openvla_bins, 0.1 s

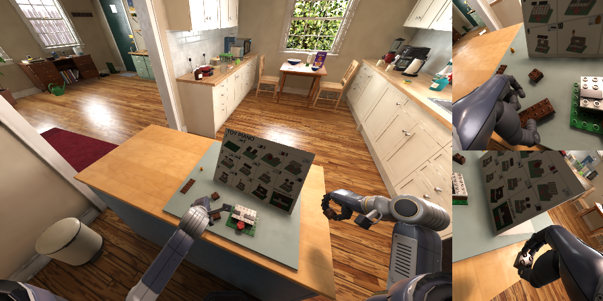R 387 229 558, 0 75 66, -31 -63 71, 25, tips 14 27 124, 22 66 126, 5 67 125, -10 43 56, -22 42 51. L -68 274 655, 19 70 69, 27 64 -72, 28, tips 17 -17 107, 16 -77 107, 6 -43 74, -10 -40 66, -21 -39 59. Base. Camera 1555, 0 -75 -66

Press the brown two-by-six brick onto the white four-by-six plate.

128 128 128 128 128 128 27 128 128 128 128 128 128 128 128 128 128 128 128 128 128 128 128 128 128 128 128 128 74 128 128 128 128 128 128 128 128 128 128 128 128 128 128 128 128 128 128
